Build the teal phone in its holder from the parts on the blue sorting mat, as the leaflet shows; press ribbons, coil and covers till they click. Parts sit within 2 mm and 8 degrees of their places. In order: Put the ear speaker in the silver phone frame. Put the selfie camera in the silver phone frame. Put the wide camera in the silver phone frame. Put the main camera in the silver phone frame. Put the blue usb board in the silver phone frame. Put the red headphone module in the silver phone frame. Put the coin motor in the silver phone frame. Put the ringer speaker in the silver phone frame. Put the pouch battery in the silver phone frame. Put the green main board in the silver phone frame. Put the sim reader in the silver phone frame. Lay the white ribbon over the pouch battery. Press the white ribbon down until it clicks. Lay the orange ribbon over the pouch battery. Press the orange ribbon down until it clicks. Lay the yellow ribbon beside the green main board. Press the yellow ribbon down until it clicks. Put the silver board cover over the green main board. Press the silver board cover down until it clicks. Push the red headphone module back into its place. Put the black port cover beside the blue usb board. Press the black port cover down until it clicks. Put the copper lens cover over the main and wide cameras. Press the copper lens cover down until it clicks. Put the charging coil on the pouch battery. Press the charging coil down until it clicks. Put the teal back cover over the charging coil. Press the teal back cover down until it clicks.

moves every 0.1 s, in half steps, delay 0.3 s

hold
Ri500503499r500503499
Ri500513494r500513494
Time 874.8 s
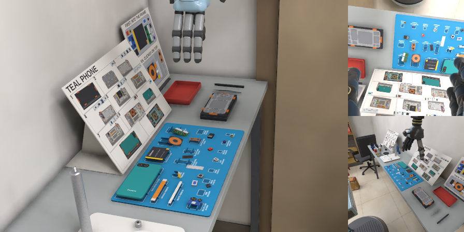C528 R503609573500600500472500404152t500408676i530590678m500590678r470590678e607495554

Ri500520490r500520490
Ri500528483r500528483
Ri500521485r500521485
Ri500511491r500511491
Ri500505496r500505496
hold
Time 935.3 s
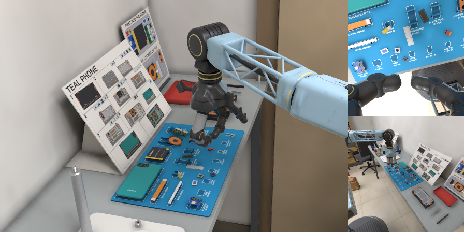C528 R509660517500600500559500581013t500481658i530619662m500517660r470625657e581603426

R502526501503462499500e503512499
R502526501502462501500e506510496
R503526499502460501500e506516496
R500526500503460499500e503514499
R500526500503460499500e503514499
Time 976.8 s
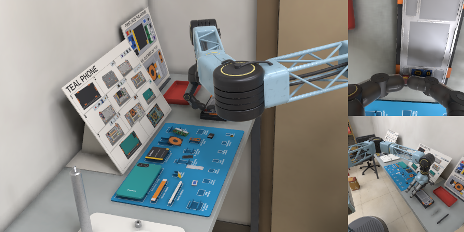C528 R511682606500600498595499467003t500485658i530621660m500512660r470620661e525612492

Rt500497500m500505500
Rm500505501
Rm500504501
hold
Rm500503502
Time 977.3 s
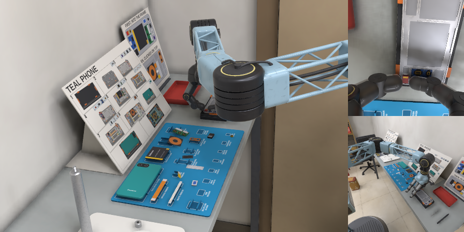C528 R511682606500600498595499468010t500482657i530621660m500515659r470620661e525612492

Rm500503502
hold
Rm500503502
hold
R500494500
R502480496m500503502e501492498
R509466480m500502502
R524460454500502500500t500500501i500502498m500499500r500502498e519484451
R535466426502504501500i500503498m500498499r500503497
R543478410502504501500i500503497r500504497
R547490403500504500500i500502498e550498404
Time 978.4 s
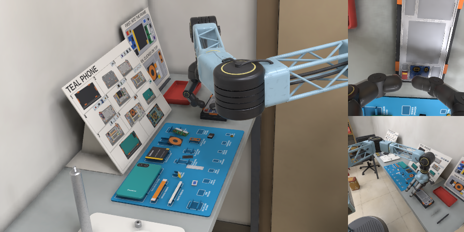C528 R512679605500600498595499467014t500482657i530621660m500519661r470620661e525610490

R548500403e556510405
R547510407501504498500i500504496e561516409
R542514412501504498500e563510415
R536528429e552518432
R522530455498502499500i500503497e535520459
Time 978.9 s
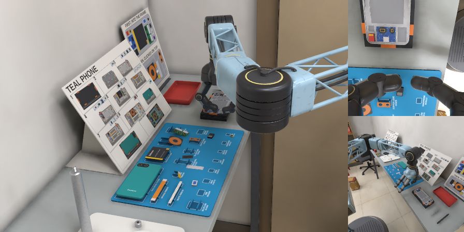C528 R522674583499600499593500464013t500481658i530621660m500517661r470624657e536609468

R509522480
R503510495
Ri500503497
hold
hold
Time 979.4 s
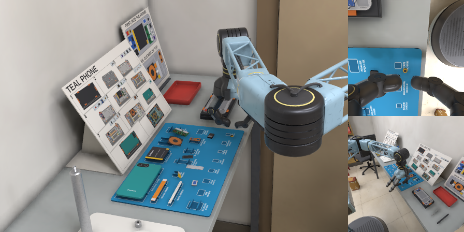C528 R529679568499600500593501462013t500481658i530621661m500517661r470624657e548612453

R499516502498500499500i500503497
R497530501
R496534503498498499500i500503497e497518507
R499524502i500503497e498518504
R502516501i500503497
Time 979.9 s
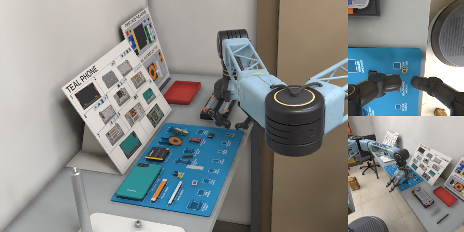C528 R530681568500600499593500462013t500481658i530619662m500517661r470624657e548613454

R500512500i500503497
R500504500i500504496
R500504500
Ri500506495
Rt500501500i500509492m500498499
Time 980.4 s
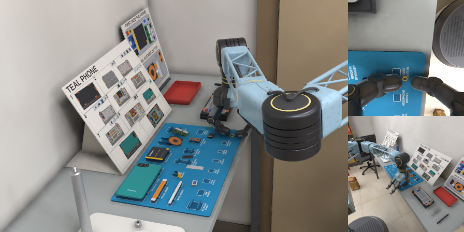C528 R529687568500600499593499463013t500481658i530616664m500517661r470624657e547616454

Rt500505500i500509492m500494499
hold
Rm500495500
Rt500504500m500495500
Rt500499500m500500501
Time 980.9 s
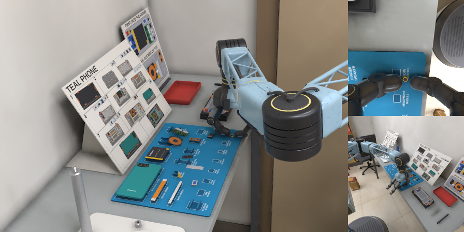C528 R529687568500600499593499463009t500483658i530619662m500515660r470624657e547616454

Ri500504497m500499499
Ri500503497r500499501
Rt500501499i500502498m500498499r500498501
hold
Ri500498501r500498501
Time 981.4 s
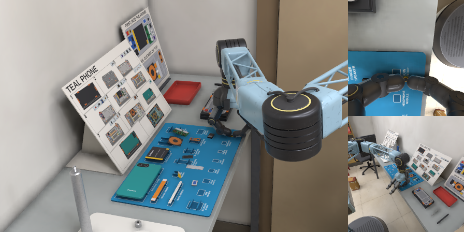C528 R529687568500600499593499463003t500485658i530621661m500511661r470624657e547616454

Ri500498502r500498502
R500494500
R502484501
R499468506501500498500e495486506
R494456517502500496500i500501499e486484515
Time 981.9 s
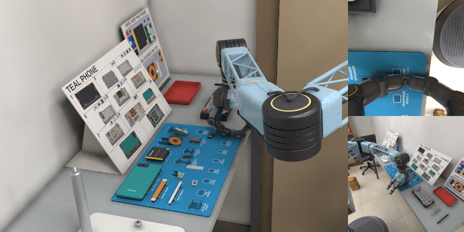C528 R529687568500600499593499463003t500485658i530621660m500511660r470621659e547616454

R483452536503498495500e471482533
R473454560502498492500e456484554
R466460581503498488500t500501500i500499500e447490574
R461472595505498489500e444494584
R461492599505496489500
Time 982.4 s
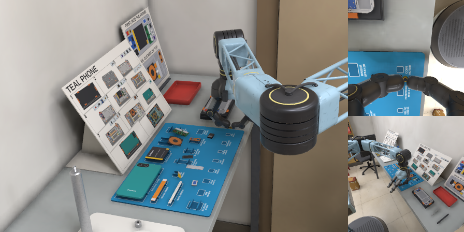C528 R528680571502600500593498464003t500485658i530621660m500511660r470620661e545613457

R459500600506496492500e451514589
R461506596506496492500e457520586
R464518589506498492500e465526578
R471526570505498494500e475526561
R480528546e486522538
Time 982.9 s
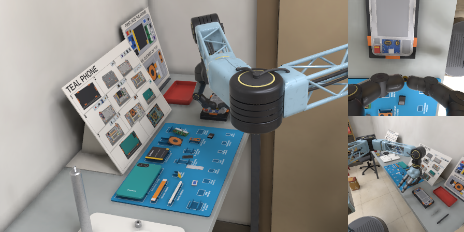C528 R519673594512599503593490466002t500485658i530620660m500511660r470620661e531612478

R492526521503498499500
hold
hold
hold
R499506502499500502500
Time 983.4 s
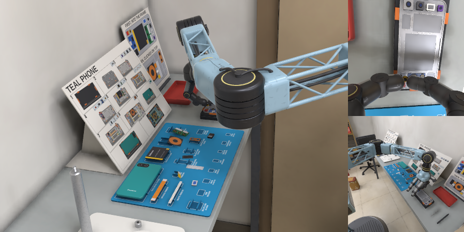C528 R513679610517598506593486467002t500485658i530620660m500511660r470620661e525617492

R499512502
R501514503497500501500
R500512500
hold
hold
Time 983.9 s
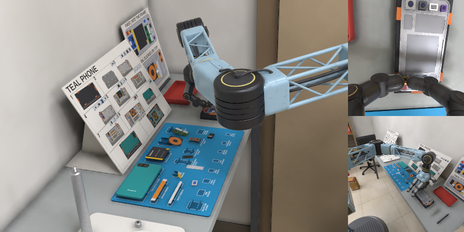C528 R513681610516598506594486467002t500485658i530620660m500511660r470620661e525618492

R499502497
R497502496
R497502496
R497502496499500502500
R498502499498500508500
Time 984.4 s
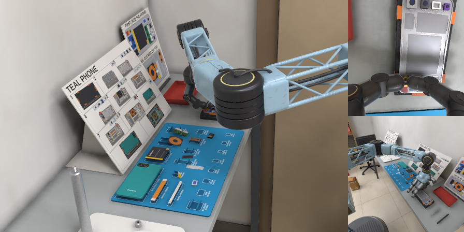C528 R513682610516599505594486467002t500486658i530620660m500511661r470620661e525618492

R500502500495500515500e497486505
R502502501492500521500
R504502502491500520500
R505502503493500514500i500500501
R505502503496500509500
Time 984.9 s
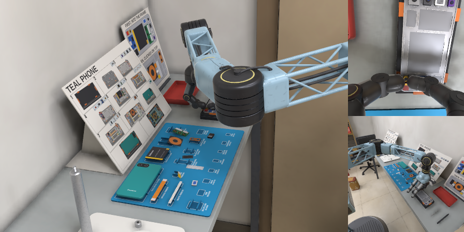C528 R512682609509600503594492468002t500486658i530620660m500512660r470620661e525616492

Ri500499500m500500501
Rt500500499m500501501
Rm500502501
Rt500499500m500503501
Rt500498500
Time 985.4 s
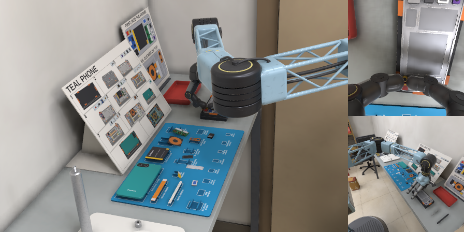C528 R512682609499600499595500468002t500485659i530619661m500510660r470620661e524611494

Rt500496500m500506501
R502502501t500497500m500507501
Rm500508502
Rm500507502
hold
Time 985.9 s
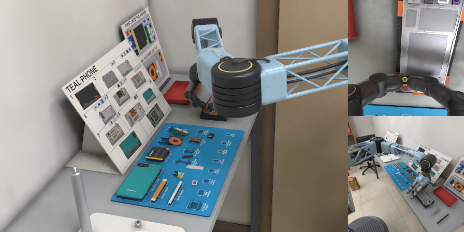C528 R512682609500600499595500468007t500482658i530620660m500512659r470620661e524611495

hold
Rm500504502
hold
Rm500503503
Rm500502503
hold
R500502500500498500500
R500502500500492500500m500502503e500508500
R497502501500490500500
hold
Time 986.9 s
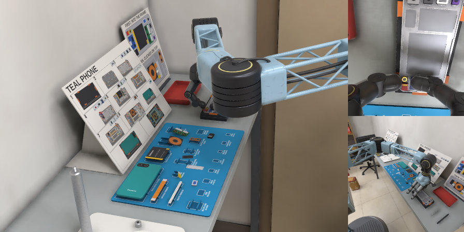C528 R513682609500600499595500468013t500481658i530620660m500517660r470620661e524611495

R499504502m500501502
R502506501500498500500
Rt500504500i500505497m500496500r500505496
R500504500t500505500m500495500
Rt500505500m500495500
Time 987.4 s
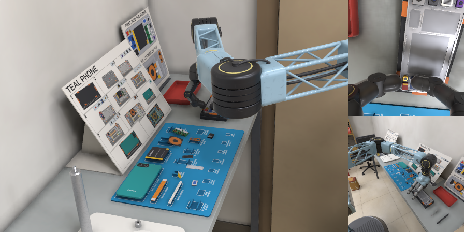C528 R512682610500600499596500472013t500481658i530620660m500518661r470620661e524612495

Rt500504500m500495500
Rt500504500m500495500
Rt500499499m500495500
Rt500500499m500499500
Rt500501498i500497503m500498499r500497503
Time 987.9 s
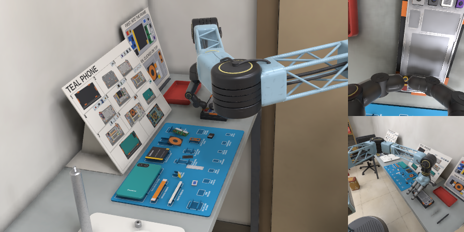C528 R512682609500600499596500473004t500486658i530625657m500513660r470625657e524612495

Rt500503498i500495504r500495504
Ri500495504r500495504
Rt500502499i500496503r500496503
Ri500494504r500494504
Ri500494504r500494504
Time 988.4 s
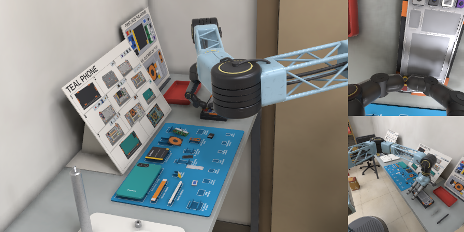C528 R512682610500600499596500473002t500485658i530622659m500511659r470622659e524612495

hold
hold
R500500500
R500496500
R500494500498502499500
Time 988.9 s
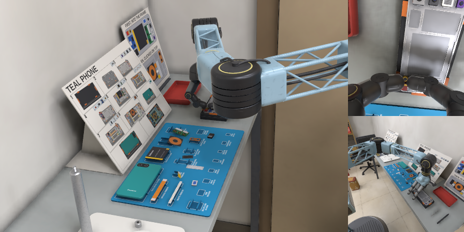C528 R512682610500600499596500473002t500485658i530614665m500511659r470614665e524612495

R500494500491504496500
R499496502483506490500
R498498504479508488500
R501500503479508488500
R500500500486504491500e491498533
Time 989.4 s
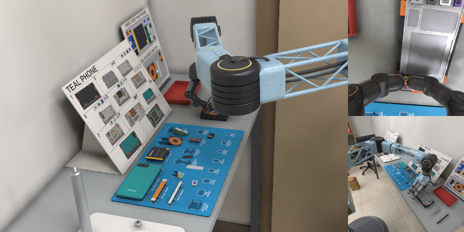C528 R512681609502600495596497471002t500486658i530614665m500511660r470614665e523610496

hold
R500500500
hold
hold
hold
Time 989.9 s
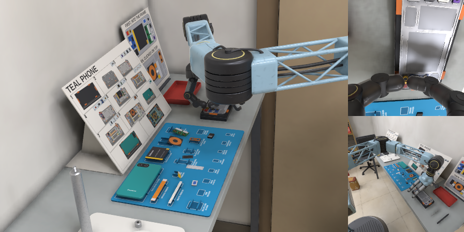C528 R512681609509598484594486469002t500486658i530614665m500511660r470614665e521608505

hold
R500500500
R498502499
hold
hold
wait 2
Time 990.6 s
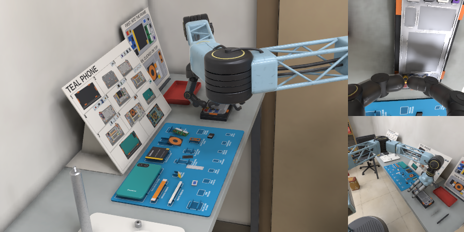C528 R512681609509598483594486469002t500486658i530614665m500511660r470614665e521608505

R502500501499502502500
R503504499
R502506501
hold
R500504500i500499501m500497498r500499501
R499504502
R498504504
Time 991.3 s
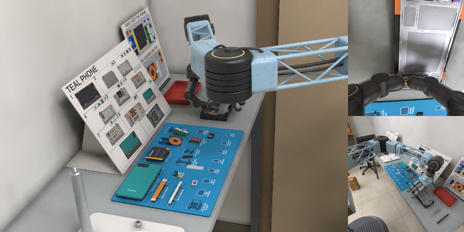C528 R513681609508598483594487468002t500486658i530614665m500512660r470614665e521608506

R497504505
R498502504502500501500
R499502502509500504500
R501500498516500508500
R502500496520500509500e514520451
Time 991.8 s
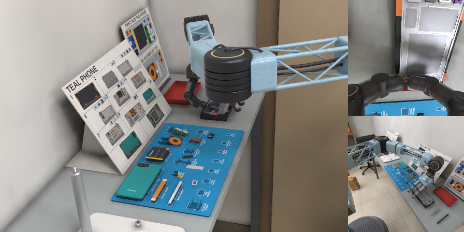C528 R512682610508598483594487468002t500486657i530613666m500512660r470613666e520608506

R502500496519500511500
R501500498514500507500
R502500496509500504500t500501500
Rm500499500
Rt500500499m500501501
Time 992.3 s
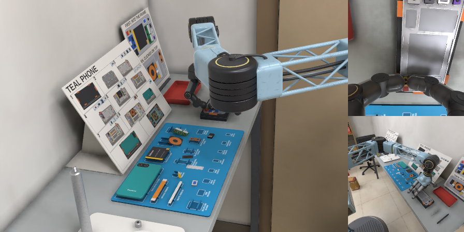C528 R512682610502600495594497467002t500486658i530613666m500512659r470613666e523610498

Rt500499499m500501500
Rm500502500
Rt500498500m500503500
Rt500496500m500505500
Rm500505501
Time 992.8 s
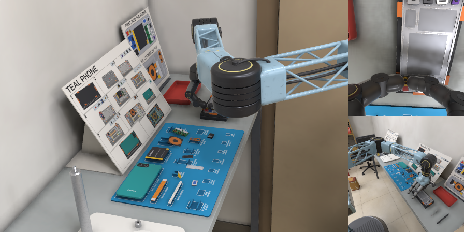C528 R512682610500600499594500467003t500485658i530613666m500511659r470613666e524611495

Rm500505501
hold
hold
hold
R501488498t500498500i500501499m500503501r500501499
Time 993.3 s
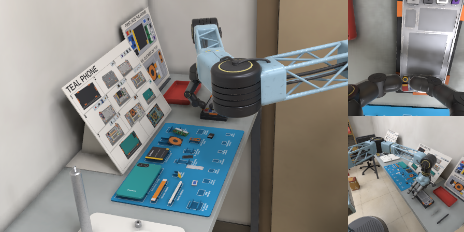C528 R512682610500600499594500467011t500481658i530613666m500516659r470613666e524611495

R502474492i500507495m500504501r500506495e502488492
R500462467500502500500i500509493m500502501r500509493e513484468
R501464438500506500500i500509493m500500501r500508494
R499470415502506501500t500499501i500506495m500499500r500506496e535484417
R503488402500506500500r500504497e544500408
R501496396500506500500e550504404
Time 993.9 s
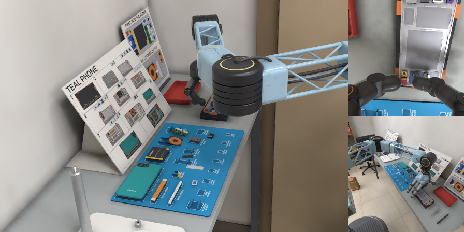C528 R513678607500600499594500466017t500480657i530618662m500520660r470617662e525610492

R500502398500508500500i500501499e553502408
R504516404501508498500r500502498e554510415
R500520416499506497500e550514428
R502522441498504499500e536512453
R501526470e521512475
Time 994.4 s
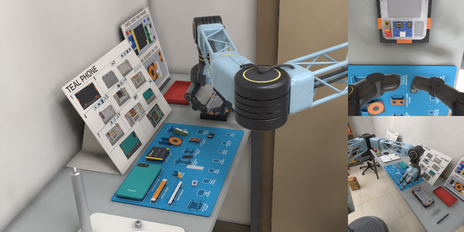C528 R513674584499600500592501461018t500479658i530624657m500520660r470622659e536608469

R501522489e507510490
R500510496500500500500e501504498
hold
R500494500
hold
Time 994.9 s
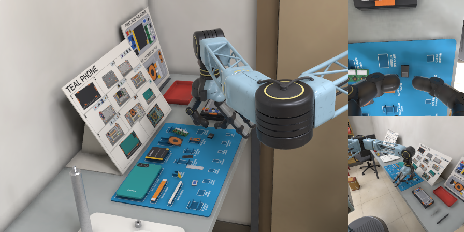C528 R513680570500600500590500457018t500479658i530624657m500520660r470622659e544611458

hold
R499518502498498499500
R499534502496496498500e493514510
R499538502e493518510
R500526500e499516506
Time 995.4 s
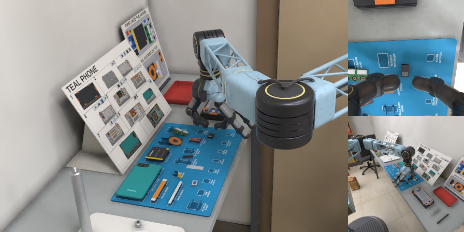C528 R513680570500600500590500457018t500479658i530624657m500520660r470622659e544611458

R500514500e499510502
R500508500e501504503
hold
R500500500
R502504501
